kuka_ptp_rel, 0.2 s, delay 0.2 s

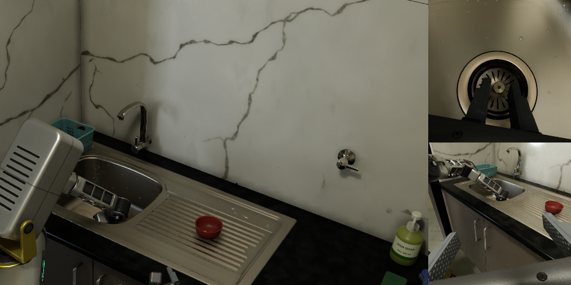R joints 42 29 -8 121 -68 83 -40, 348 -67 1080, -8 97 -22, 96 14 26, 110. L joints 25 80 -59 78 -131 76 125, 268 668 685, -27 58 -77, 92 39 -2, 24. Torso joints 315. Camera 223 -1062 2021, 21 85 -48, 98 -19 10

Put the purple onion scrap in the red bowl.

L: PTP_REL {A1 -1.13, A2 5.09, A3 -0.35, A4 4.29, A5 5.35, A6 -4.32, A7 -6.85}
